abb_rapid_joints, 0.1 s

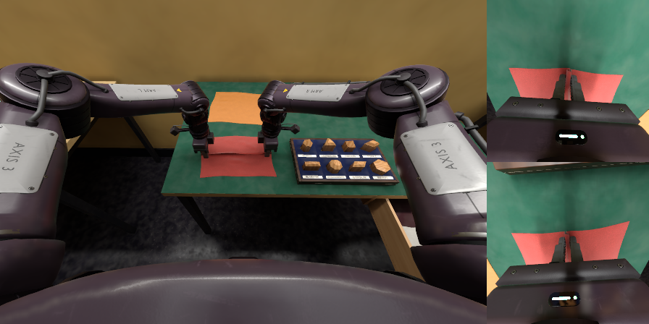R joints 97 10 -125 64 -62 20 56, 585 -100 814, 0 0 -100, -100 -2 0, 9. L joints 99 19 -126 71 -61 18 55, 578 159 814, 0 0 -100, 100 2 0, 10. Torso joints 689. Base. Head 0 54. Camera 128 0 1389, 58 0 -82, 0 -100 0
T_ROB_R: MoveAbsJ [96.9,10.2,-124.6,64.5,-61.9,19.5,56.1], vmax, fine, tool0;
T_ROB_R: g_MoveTo 9.4;
T_ROB_L: MoveAbsJ [98.7,19.0,-126.0,70.5,-60.9,18.1,54.7], vmax, fine, tool0;
T_ROB_L: g_MoveTo 10.1;
Set_torso [688.8];
Set_base [0.0,0.0,0.0];
Set_head [0.1,54.5];

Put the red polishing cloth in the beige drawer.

T_ROB_R: MoveAbsJ [96.7,10.1,-124.8,64.1,-61.7,19.6,55.9], vmax, fine, tool0;
T_ROB_R: g_MoveTo 4.4;
T_ROB_L: MoveAbsJ [98.3,18.8,-126.1,70.1,-60.8,18.1,54.6], vmax, fine, tool0;
T_ROB_L: g_MoveTo 5.1;
Set_base [0.0,-0.1,0.0];
Set_head [-0.1,54.5];
